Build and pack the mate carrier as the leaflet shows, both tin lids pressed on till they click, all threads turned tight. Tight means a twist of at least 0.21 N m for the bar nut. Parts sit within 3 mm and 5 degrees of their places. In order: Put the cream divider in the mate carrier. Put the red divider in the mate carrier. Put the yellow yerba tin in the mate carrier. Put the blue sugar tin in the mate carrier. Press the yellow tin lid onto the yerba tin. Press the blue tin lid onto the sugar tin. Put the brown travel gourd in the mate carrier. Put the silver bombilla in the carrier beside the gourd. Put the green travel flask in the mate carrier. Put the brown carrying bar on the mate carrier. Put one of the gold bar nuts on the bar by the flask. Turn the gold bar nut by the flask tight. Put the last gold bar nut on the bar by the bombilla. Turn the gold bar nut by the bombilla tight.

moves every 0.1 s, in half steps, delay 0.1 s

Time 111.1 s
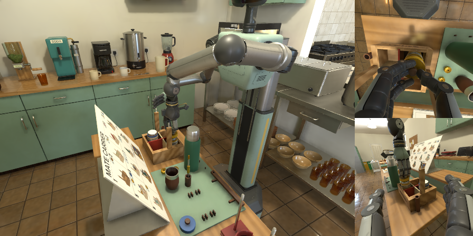C529 R484623522493503400400500507126t500425645i523574647m500574647r477574647e557611626 L495634461499600504543504410013t500514645i523495644m500483648r477495644e546527416

L502518500
L502516500
L504514500
L504512500
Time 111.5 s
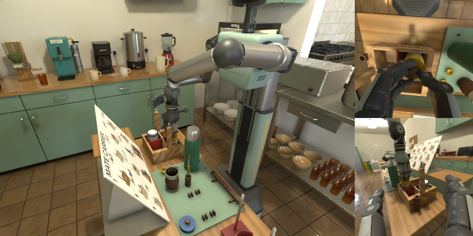C529 R484623522493503400400500507126t500425645i523574647m500574647r477574647e557611626 L495638462499600504543504410013t500514645i523495644m500483648r477495644e545529416

L504514500
L504518500t500490496m500517493
L504520500t500486494m500514496
L504522500
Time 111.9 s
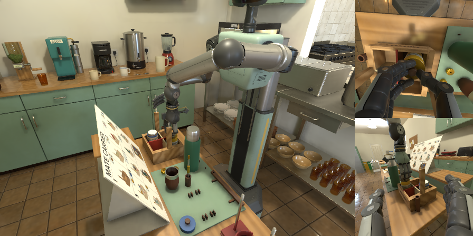C529 R484623522493503400400500507126t500425645i523574647m500574647r477574647e557611626 L495638461499600503543504410013t500513644i523495644m500482647r477495644e545530416

Lt500484493i500501500m500516496r500501500
Li500502500r500502500
Lm500517495
L504520500t500488495m500513497
L504512500t500496498i500499500m500505499r500499500
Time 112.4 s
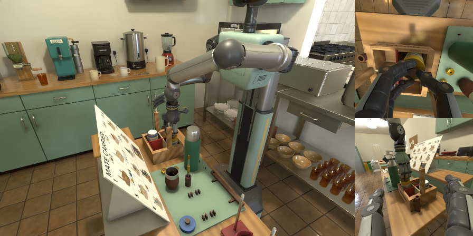C529 R484623522493503400400500507126t500425645i523574647m500574647r477574647e557611626 L495638461498600504543504410013t500512644i523497644m500481647r477497644e545530416

L504504502t500501500m500500501
L504500502i500498500m500499500r500498500
L504498500t500501500i500498500r500498500
L504494500t500501500i500498500m500498500r500497500
